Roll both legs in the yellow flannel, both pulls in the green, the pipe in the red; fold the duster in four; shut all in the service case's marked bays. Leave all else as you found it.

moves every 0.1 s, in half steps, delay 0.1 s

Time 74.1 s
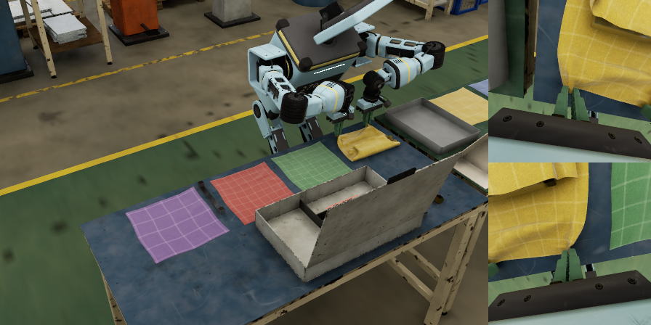C537 R599812707499600501414500448002e544745654 L635812727499600500414500448008e703743758

R497512507 L497512507
R498510505 L498510505
R498506504 L498508504
hold
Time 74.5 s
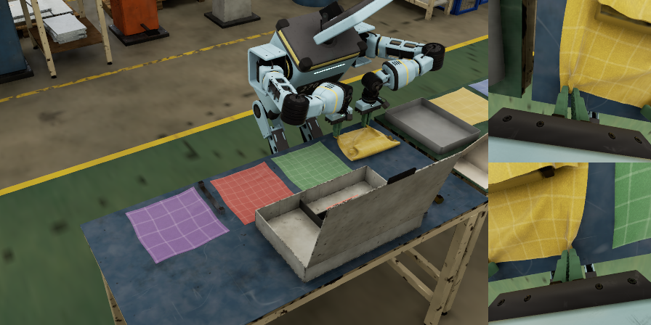C537 R599814708499600500415500448002e546747654 L634814728499600500414500448008e703745758

hold
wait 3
R500504500 L500504500
R500508500500502500510 L500506500499500497497
R500506500500502500505 L502506501
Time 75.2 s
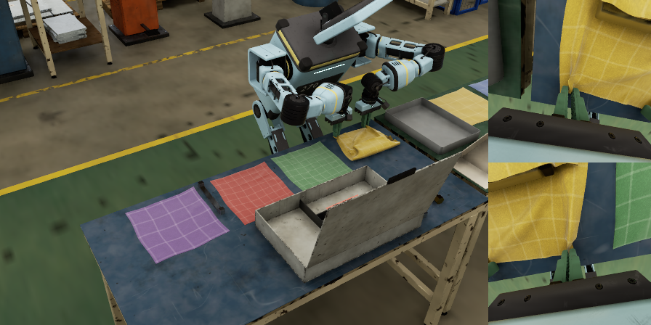C537 R599815708500600500414500448011e546748654 L634815728500600500414500448003e703746758

R498502499 L501502503500500500509
R496500498500500500506 L503502503
R495500498500500500518 L505502504500500500519
R495500498 L507500505
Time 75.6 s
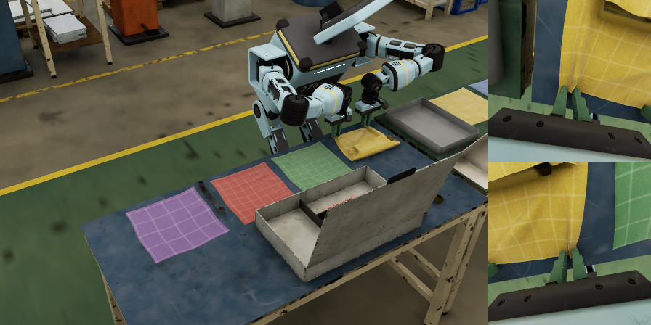C537 R598815708500600500414500449018e545748654 L635815729500600500414500448019e703746758

R493500495500500500510 L507500503500500500511
R493500495 L507500503
R493500495500500500508 L507500503500500500508e505492509
R495500498 L505500502
